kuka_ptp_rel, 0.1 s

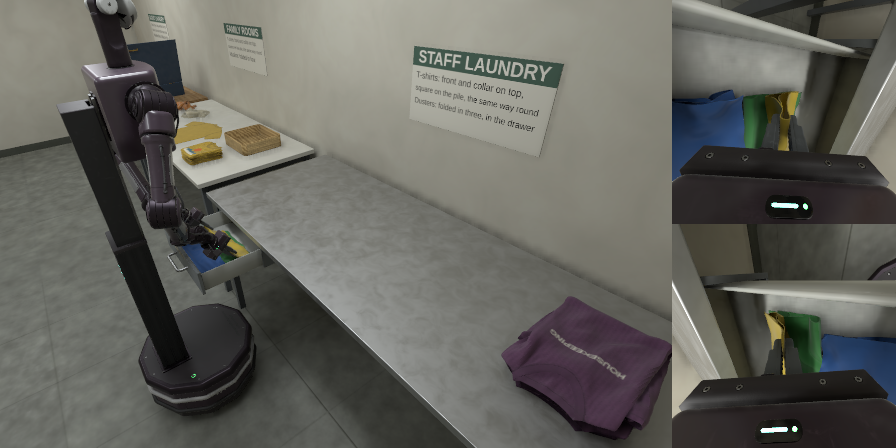R joints -18 26 -66 80 41 -18 -52, 236 -98 731, 63 11 -77, -77 -4 -64, 4. L joints -20 30 -66 81 44 -17 -46, 224 142 732, 64 -6 -76, 77 3 64, 11. Torso joints 901. Base. Camera -165 -1433 1693, 49 69 -54, 80 -60 -4

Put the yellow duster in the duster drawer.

R: PTP_REL {A1 -0.03, A2 -0.25, A3 -0.04, A4 -0.59, A5 0.03, A6 0.36, A7 0.17}
R: GRIP(4.4)
L: PTP_REL {A1 -0.06, A2 -0.23, A3 -0.05, A4 -0.57, A5 0.05, A6 0.36, A7 0.18}
L: GRIP(8.6)
